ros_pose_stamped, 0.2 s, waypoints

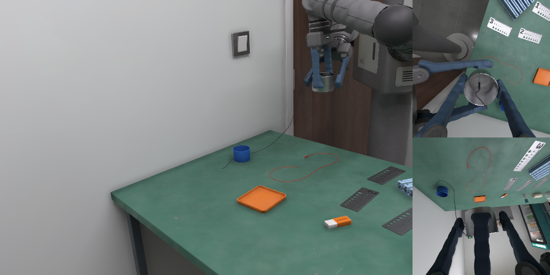R 343 224 257, 50 64 -59, -79 62 0, 90. L 341 224 260, -8 7 -99, 66 75 0, 70. Camera 716 1444 535, 2 -94 -34, -100 0 -8
right_pose: {position: {x: 0.3430, y: 0.2242, z: 0.2570}, orientation: {x: -0.390, y: 0.801, z: 0.200, w: 0.408}}
right_gripper: {position: 0.0897}
left_pose: {position: {x: 0.3407, y: 0.2238, z: 0.2601}, orientation: {x: -0.351, y: -0.935, z: -0.018, w: 0.050}}
left_gripper: {position: 0.0701}

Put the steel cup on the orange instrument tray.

right_pose: {position: {x: 0.3429, y: 0.2239, z: 0.2569}, orientation: {x: -0.390, y: 0.801, z: 0.199, w: 0.408}}
left_pose: {position: {x: 0.3406, y: 0.2238, z: 0.2603}, orientation: {x: -0.351, y: -0.935, z: -0.018, w: 0.050}}
left_gripper: {position: 0.0600}
